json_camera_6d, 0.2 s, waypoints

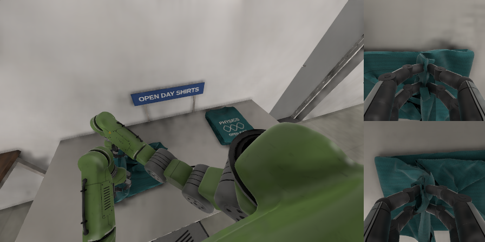R -345 185 696, -5 71 70, 94 -21 27, 2, tips 18 -10 144, 18 9 143, -18 7 143, -18 -8 143. L -281 306 580, 0 69 72, -94 24 -24, 1, tips 18 10 144, 18 -7 143, -18 -8 144, -18 9 143. Base. Head -34 46. Camera 1545, 0 -70 -72
{"right": {"position": [-0.345, 0.185, 0.696], "rotation": [-0.338, -0.674, 0.657, 0.940, -0.207, 0.272], "gripper": 0.002, "thumb": [0.018, -0.010, 0.144], "index": [0.018, 0.009, 0.143], "middle": [-0.018, 0.007, 0.143], "ring": [-0.018, -0.008, 0.143]}, "left": {"position": [-0.281, 0.306, 0.580], "rotation": [0.337, 0.680, -0.652, -0.941, 0.241, -0.236], "gripper": 0.001, "thumb": [0.018, 0.010, 0.144], "index": [0.018, -0.007, 0.143], "middle": [-0.018, -0.008, 0.144], "ring": [-0.018, 0.009, 0.143]}, "base": [0.000, 0.000, 0.000], "head": [-0.601, 0.799]}

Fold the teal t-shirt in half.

{"right": {"position": [-0.345, 0.180, 0.691], "rotation": [-0.338, -0.674, 0.657, 0.940, -0.208, 0.270], "gripper": 0.000, "thumb": [0.018, 0.018, 0.127], "index": [0.018, -0.029, 0.116], "middle": [-0.018, -0.029, 0.116], "ring": [-0.018, 0.030, 0.116]}, "left": {"position": [-0.281, 0.301, 0.575], "rotation": [0.338, 0.679, -0.652, -0.941, 0.242, -0.236], "gripper": 0.000, "thumb": [0.018, -0.018, 0.127], "index": [0.018, 0.030, 0.116], "middle": [-0.018, 0.030, 0.115], "ring": [-0.018, -0.030, 0.115]}, "base": [0.000, 0.000, 0.000], "head": [-0.601, 0.800]}
